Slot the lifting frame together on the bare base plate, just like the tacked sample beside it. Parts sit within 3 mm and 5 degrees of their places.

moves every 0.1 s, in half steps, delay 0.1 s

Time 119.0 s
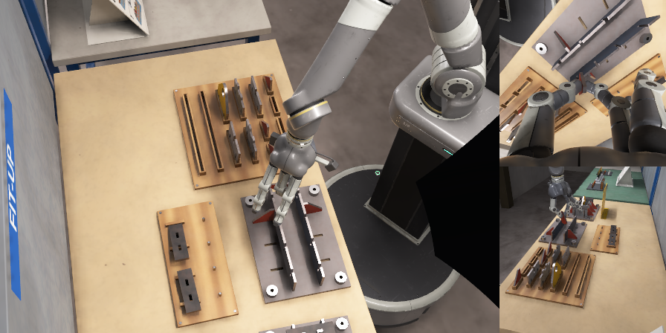C558 R533829439493599490455487412000t500488675i530603673m500510677r470598675e590688493

R487500412498454501500
R485504414498456501500
R487510415498456501500
R487518415498456501500e439546475
R489530421498458501500
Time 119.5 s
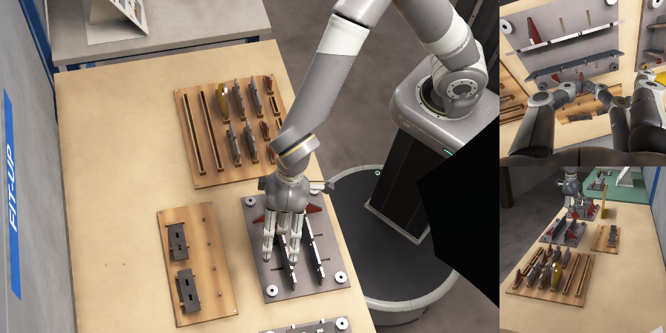C558 R530831415498599487497487401000t500488675i530603673m500510677r470598675e576697487

R490542433498464501500
R494552455498476501500
R496556475498488501500
R498546491
R502530499
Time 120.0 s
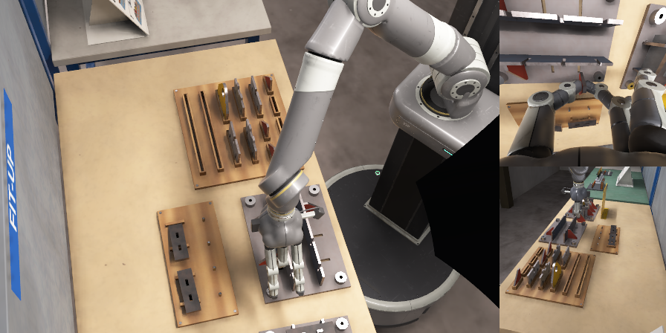C558 R528844401501599487521487403000t500488675i530603673m500510677r470598675e561710478

R501518502498500501500
R500512500
hold
hold
hold
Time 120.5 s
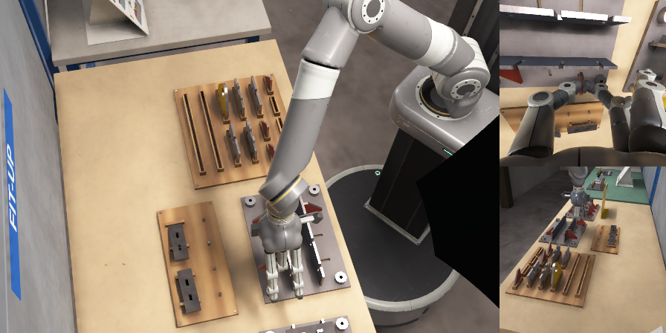C558 R528848401501599486521486403000t500488675i530603673m500510677r470598675e559713477

R501498502
R504502502501500502500
R507504502
R508506501
R507506502
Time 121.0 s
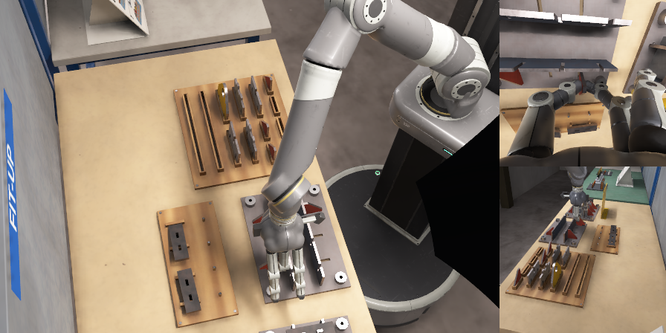C558 R529849401500599487521487403000t500488675i530603673m500510677r470598675e560713476

R507506502498498501500
R508506501
R510506503
R507506502501500502500
R506506501
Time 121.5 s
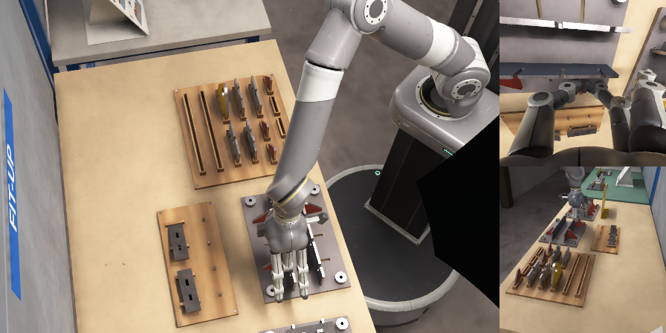C558 R531851402499599486522487403000t500488675i530603673m500510677r470598675e560712476

R507508500
R506510501
R502510503
R501508502
R500508500
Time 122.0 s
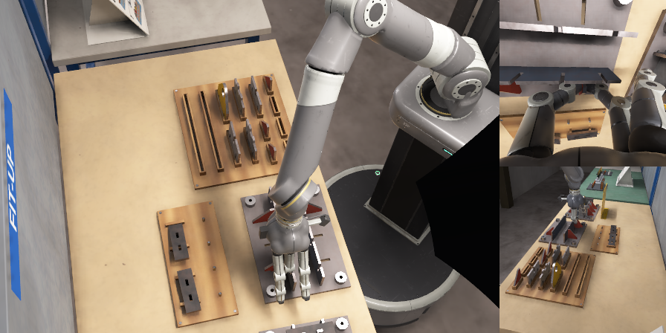C558 R532853402499599487522487403000t500488675i530603673m500510677r470598675e560713474

R500510500
R500510500
R500510500
R500508500
hold
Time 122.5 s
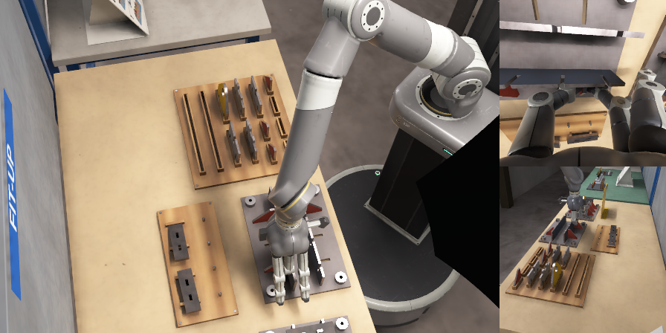C558 R532856402499599486522487403000t500488675i530603673m500510677r470598675e559714473

R500506500
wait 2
R500504500t500511495i500502499m500480491
Rt500499500i500501500m500499500
R500502500t500498500m500501500
R500498500t500498500m500502500
R500486500t500497500i500499501m500503500
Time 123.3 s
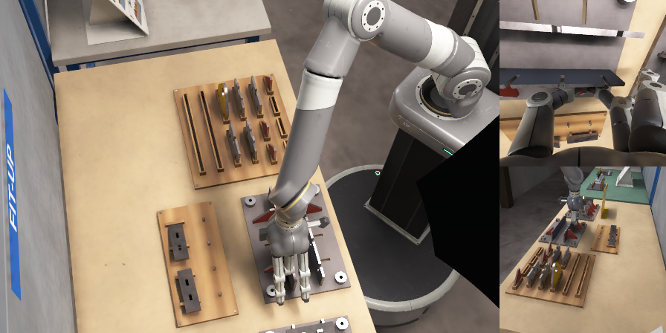C558 R532856402499599486522487403003t500486675i530604673m500512678r470598675e559714473

R501470502t500495500i500506496m500505500r500508496
R501448502t500494500i500513491m500505500r500516491
R499436506500504500500i500511492r500516490
R499446526500516500500t500497501i500511492r500511492
R499464548502526499500t500499501i500510492r500505496
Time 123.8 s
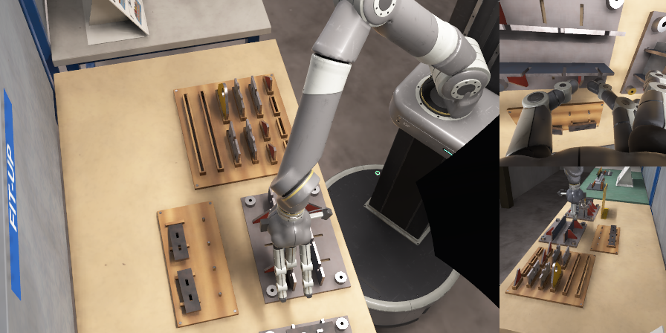C558 R532844403498599486519487403015t500480675i530614666m500518678r470612667e564708477

R497476570500536497500i500509493r500506495e531466539
R495482581500544497500r500514488e535466541
R496486585500548497500r500513489e538466534
R497488587502548499500i500503498e540468530
R496492588502548499500r500505496e539470526
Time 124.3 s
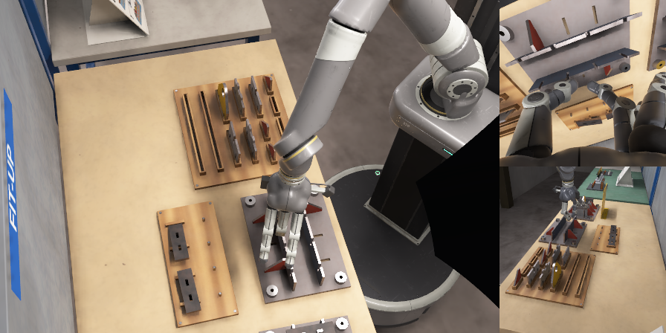C558 R531838424494599488480487403016t500479676i530622659m500518678r470621660e574698486

R496494588500548497500r500503497
R497496587500548497500i500501499
R497498587500548500500r500501499
R496498588500548500500
R496498588500548497500
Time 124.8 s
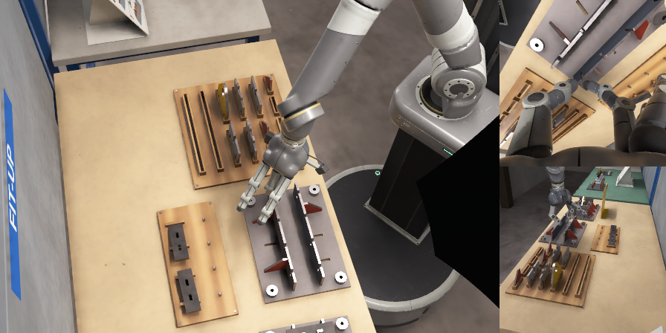C558 R530837448490599491438487422016t500479676i530625657m500518678r470625657e584691493

R496502588500548497500
R497504587500548497500
R496506585500546500500
R497510582500544500500
R498516571500540500500
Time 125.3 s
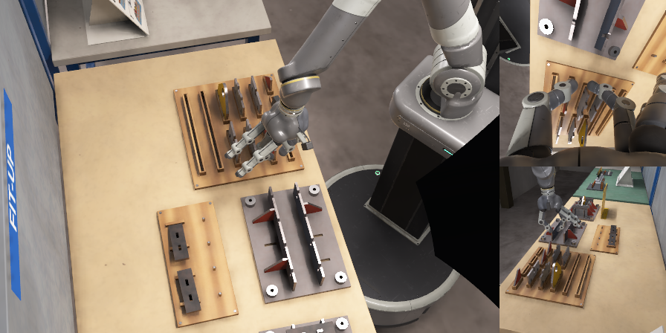C558 R529838473488599495410487458016t500479676i530625657m500518678r470625657e590688497

R496526558502532499500
R500544533502518499500
R498556511
R500550503
R500534500
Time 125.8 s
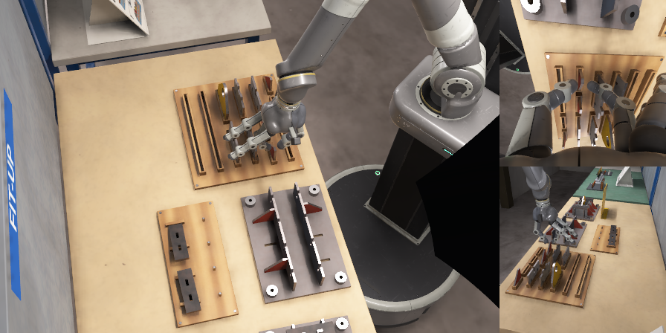C558 R528849483489599497403488477016t500479676i530625657m500518678r470625657e583692499

R502520499
R502512499
R500506500
hold
hold
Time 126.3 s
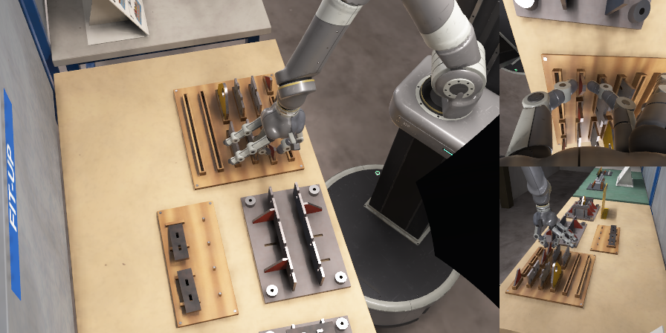C558 R529853483488599497404488477016t500479676i530625657m500518678r470625657e578695497

hold
R500502500500502500500t500505500m500495500
hold
Rt500506500m500495500
Rt500506500m500495500
Rt500505500m500495500
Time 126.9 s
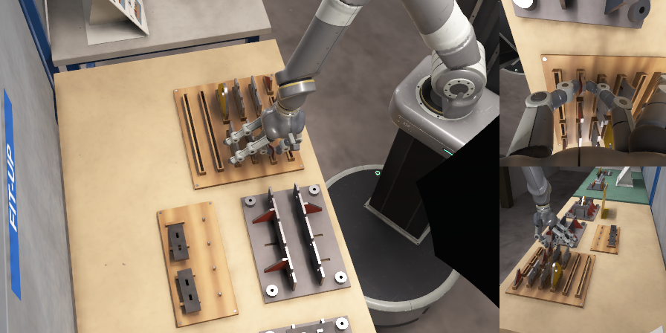C558 R529853483488599497403488478006t500484676i530625657m500513678r470625657e578695497

Rt500503500m500495500
Rt500509496i500497503m500487494r500497502
Rt500517491i500493506m500473485r500493506
R500490500t500525486i500493506m500464477r500493506
R502476499i500492506r500492506
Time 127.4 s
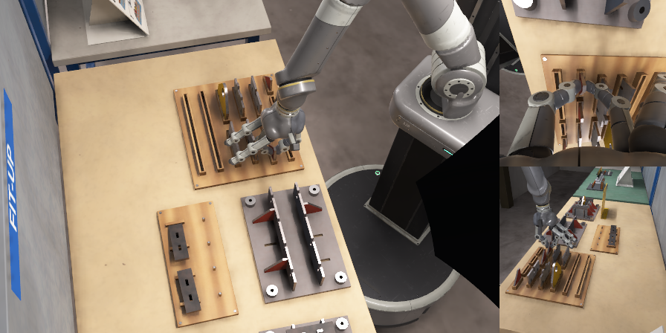C558 R529853483488599497403488478000t500487676i530621661m500510678r470620660e578695497

R504460495500504500500t500524487i500492506m500464478r500492506
R506450488500510500500i500492506r500492506
R516450471500524500500i500492505r500492505
R524458455500536500500i500492505r500492505
R529466441500544500500i500492505r500492505e542480456
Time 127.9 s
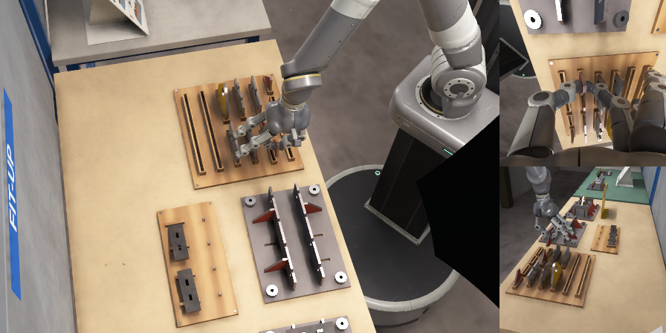C558 R531841479487599499401487491000t500488675i530609669m500510678r470608669e588689495

R532470436502548499500i500492505r500492505e539484456
R534474435502550499500
R533476433500550500500
R531480434500550500500
R531482434502550499500
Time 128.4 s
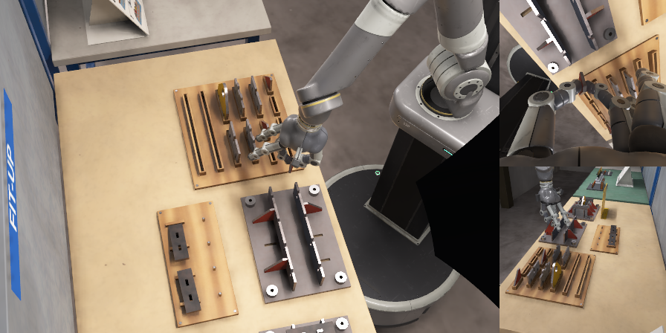C558 R540834461488599505408487536000t500488675i530600675m500510678r470600675e599685482

R533486433502552499500
R533488433500552500500
R533492433500550500500
R533496433500550500500
R533504433500552500500
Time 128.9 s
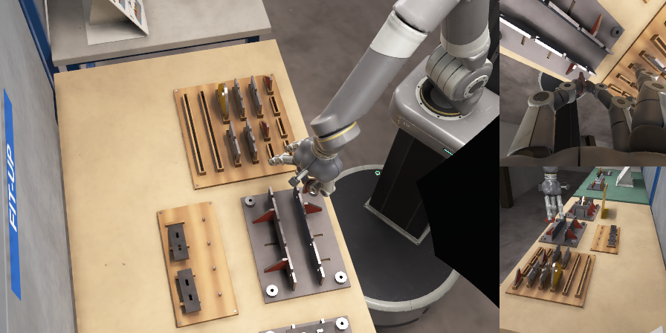C558 R549831443492599511436486576000t500488675i530600675m500510678r470599675e603685473

R531510434500552497500
R529524441500546497500
R526538448499540498500
R518550464498528501500e467526460
R508556481498514501500e467528465
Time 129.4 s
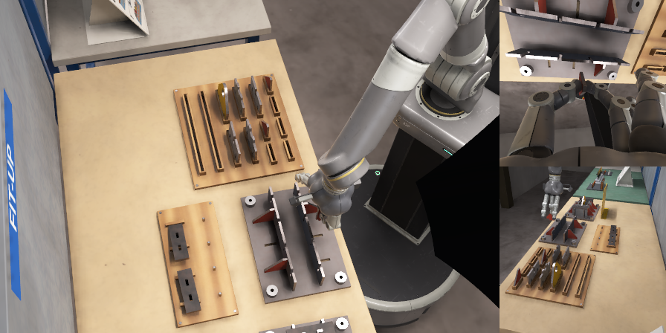C558 R557837427499599514475486596000t500488675i530600675m500510678r470599675e599689461

R502546493499506498500
R502532499
R501518502
R501510502
R500504500
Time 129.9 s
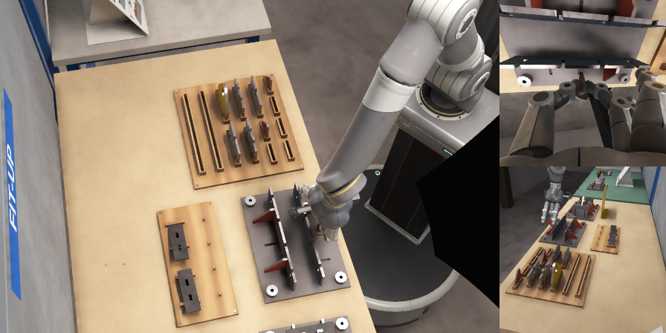C558 R558847425500599514479486597000t500488675i530600675m500510678r470599675e593695455

hold
hold
R498500501
R496502501
R493504498
R493506498
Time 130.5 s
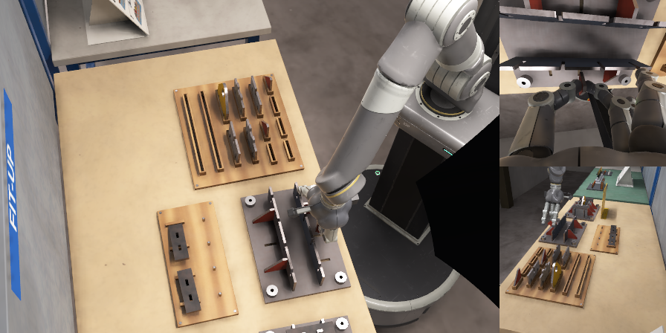C558 R557848425500599514479487597000t500488675i530600675m500510678r470599675e592695454

R492506499
R492504499
R492504499
R493506498
R493508498
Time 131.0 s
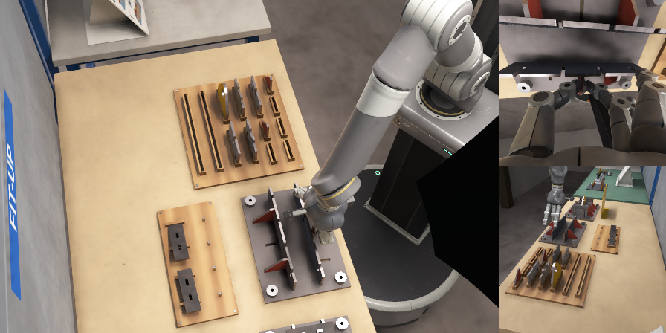C558 R555850425500599514479487597000t500488675i530600675m500510678r470599675e590697453

R494508499
R494508499
R496508498
R499508498
R500508500
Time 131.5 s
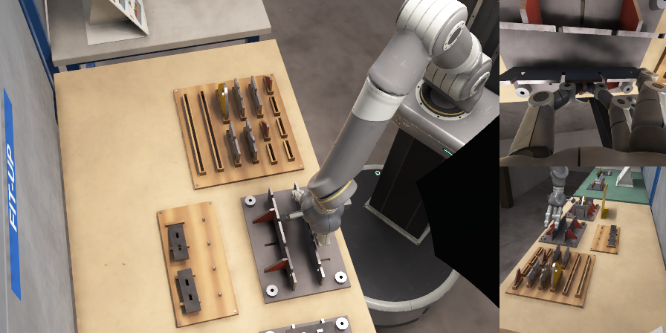C558 R553852424500599514479487597000t500488675i530600675m500510678r470599675e588699451

R500508500499500498500
R500510500
R500510500
R500510500
R500508500
